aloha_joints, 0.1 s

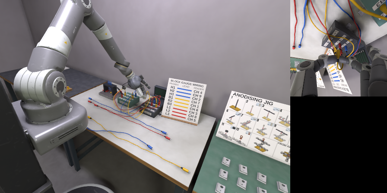R joints -32 44 -21 109 -62 23 27, 669 15 145, 41 -40 -82, 78 62 8, 5, tips 0 -17 159, 30 93 177, 0 11 161, -30 93 177. Torso joints 849. Camera -100 -551 667, 70 52 -49, 61 -79 4
[-0.553, 0.768, -0.369, 1.910, -1.078, 0.400, 0.475, 0.03, 0.000, -0.017, 0.159, 0.030, 0.093, 0.177, 0.000, 0.011, 0.161, -0.030, 0.093, 0.177, 0.849]

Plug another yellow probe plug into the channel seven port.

[-0.554, 0.771, -0.370, 1.909, -1.078, 0.398, 0.477, 0.00, 0.000, -0.010, 0.155, 0.030, 0.094, 0.176, 0.000, -0.001, 0.154, -0.030, 0.094, 0.176, 0.849]
